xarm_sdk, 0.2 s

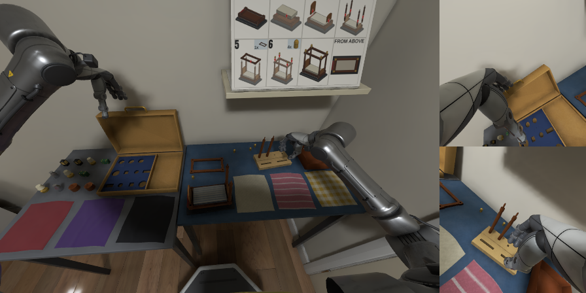R 580 -349 119, 4 10 -99, 97 25 6, 32, tips 15 26 134, 26 75 136, 7 75 135, -11 44 71. L 618 319 373, 0 0 -100, -100 0 0, 104, tips 9 10 133, 25 -112 135, 7 -113 135, -11 -113 131. Base. Head -4 45. Camera 135 -6 632, 70 -5 -71, -7 -100 0
right.set_servo_cartesian([580.4, -348.5, 118.9, 176.3, -4.9, 104.9])
right.set_gripper_position(263)
right.move_thumb(14.6, 26.5, 134.3)
right.move_index(25.7, 74.6, 135.5)
right.move_middle(6.8, 75.0, 135.0)
right.move_ring(-10.9, 43.7, 70.9)
left.set_servo_cartesian([618.4, 318.7, 372.5, 179.9, 0.0, -89.9])
left.set_gripper_position(850)
left.move_thumb(8.8, 9.9, 133.1)
left.move_index(24.9, -112.5, 134.8)
left.move_middle(6.5, -112.6, 135.3)
left.move_ring(-11.4, -113.2, 131.3)
base.move(0.0, 0.0, 0.0)
head.move(-3.9, 45.0)

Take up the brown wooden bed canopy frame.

right.set_servo_cartesian([619.2, -343.0, 116.1, 176.3, -4.3, 104.1])
right.set_gripper_position(265)
right.move_thumb(14.9, 26.7, 134.3)
right.move_index(25.7, 74.2, 135.5)
right.move_middle(6.7, 75.1, 135.0)
right.move_ring(-10.9, 43.8, 70.7)
left.set_servo_cartesian([618.8, 319.1, 372.1, 179.8, 0.0, -89.9])
base.move(-0.1, 0.0, 0.0)
